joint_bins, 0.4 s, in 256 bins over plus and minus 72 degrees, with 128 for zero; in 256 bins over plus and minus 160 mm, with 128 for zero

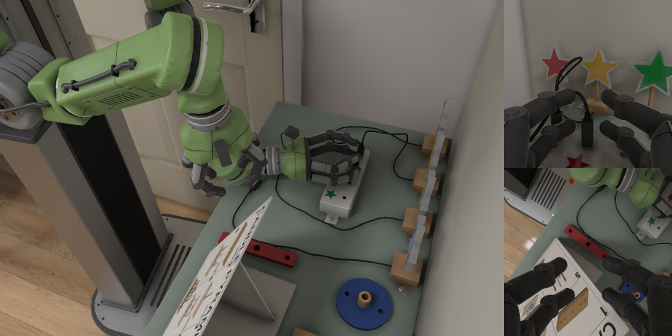R joints 5 -60 93 85 125 155 82, 351 -179 251, 3 16 -99, 84 53 12, 35, tips 18 -28 147, 18 23 147, -18 23 147, -18 -23 147. L joints -45 -5 13 47 48 79 16, 519 64 76, 97 26 3, 26 -97 -1, 25, tips 19 20 146, 18 -20 146, -18 -21 147, -18 21 147. Torso joints 814. Base. Camera 545 -598 782, -24 62 -75, 96 28 -7

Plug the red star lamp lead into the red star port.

128 128 128 128 128 128 128 46 128 131 127 128 124 127 128 124 127 128 132 127 128 128 128 128 128 128 128 53 128 128 128 128 127 129 128 128 128 128 128 128 128 128 128 128
